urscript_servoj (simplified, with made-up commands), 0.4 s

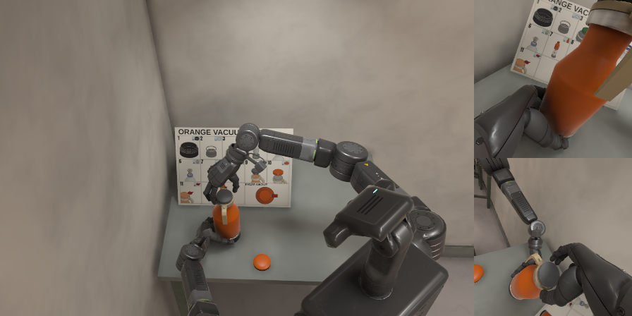R joints 77 22 -69 64 97 -70 -44, 569 -51 227, 0 0 -100, 18 98 0, 62, tips 15 8 124, 23 85 126, 7 85 126, -10 40 65, -21 40 57. L joints 42 8 -46 44 99 -37 -11, 568 -39 25, -21 -78 -59, -97 26 0, 85, tips 15 2 125, 24 -97 126, 5 -97 126, -10 -43 56, -22 -42 51. Torso joints 373. Base. Camera -180 473 1418, 53 -41 -74, -65 -76 -4
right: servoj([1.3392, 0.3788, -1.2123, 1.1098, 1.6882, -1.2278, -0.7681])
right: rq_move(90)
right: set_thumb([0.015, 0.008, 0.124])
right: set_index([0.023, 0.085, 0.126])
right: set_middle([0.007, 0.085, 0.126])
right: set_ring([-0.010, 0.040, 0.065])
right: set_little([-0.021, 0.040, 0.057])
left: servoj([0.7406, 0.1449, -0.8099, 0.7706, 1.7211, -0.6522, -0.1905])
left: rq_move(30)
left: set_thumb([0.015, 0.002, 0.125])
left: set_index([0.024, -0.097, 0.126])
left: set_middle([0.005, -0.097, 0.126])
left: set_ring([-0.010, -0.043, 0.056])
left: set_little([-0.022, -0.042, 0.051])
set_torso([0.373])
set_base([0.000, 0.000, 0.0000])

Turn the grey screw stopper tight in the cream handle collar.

right: servoj([1.3511, 0.3078, -1.1814, 0.9576, 1.7675, -1.3591, -1.0498])
right: set_middle([0.006, 0.085, 0.126])
right: set_ring([-0.010, 0.041, 0.066])
right: set_little([-0.022, 0.040, 0.059])
left: servoj([0.7423, 0.1458, -0.8130, 0.7714, 1.7185, -0.6532, -0.1832])
left: rq_move(70)
left: set_thumb([0.018, -0.029, 0.124])
left: set_index([0.023, -0.085, 0.128])
left: set_middle([0.006, -0.081, 0.125])
left: set_little([-0.021, -0.042, 0.051])
set_base([0.000, 0.000, 0.0004])
